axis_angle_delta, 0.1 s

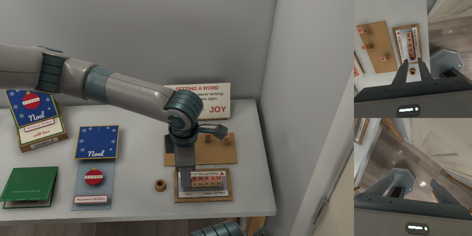R 404 -179 228, 0 0 -100, 0 -100 0, 128. L 541 185 69, 0 0 -100, -44 -90 0, 33. Base. Camera 272 -355 1007, 28 59 -76, 89 -46 -3

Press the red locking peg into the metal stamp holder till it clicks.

right position: 0.0 0.0 -0.1; rotation: -0.03 1.00 -0.09 0.1
left position: 0.0 0.0 3.1; gripper: 7.3
base: 0.0 0.0 0.0
